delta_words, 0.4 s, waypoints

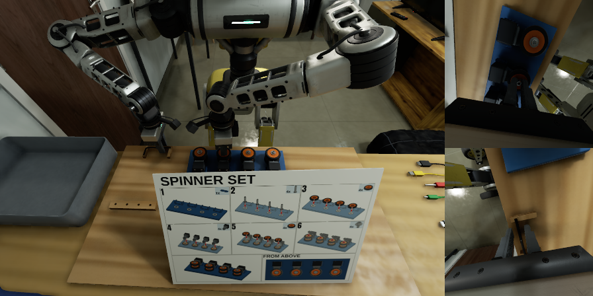R -243 563 461, 0 100 0, -4 0 -100, 24. L -19 515 401, 0 100 1, -5 -1 100, 10. Base. Camera 593, -3 78 62, 100 4 0

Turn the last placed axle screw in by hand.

R right 0 L right 0 cw 8 close 2 B500500500
